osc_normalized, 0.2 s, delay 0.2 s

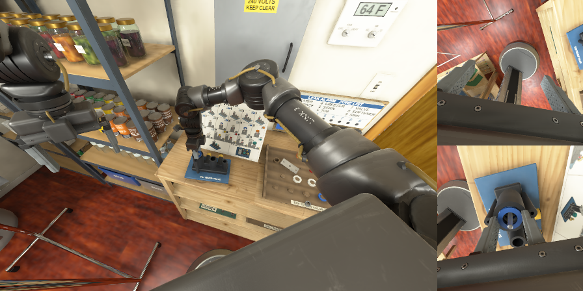R 578 -83 974, 0 0 -100, 88 -48 0, 38. L 435 196 1245, -10 10 -99, 25 -96 -13, 110. Head -20 48. Camera 124 -27 1522, 63 -23 -74, -34 -94 0

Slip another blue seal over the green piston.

[0.000, 0.000, 0.000, 0.000, 0.000, 0.000, 0.03, 0.000, 0.000, 0.000, 0.000, 0.000, 0.000, -1.00, 0.000, 0.000]
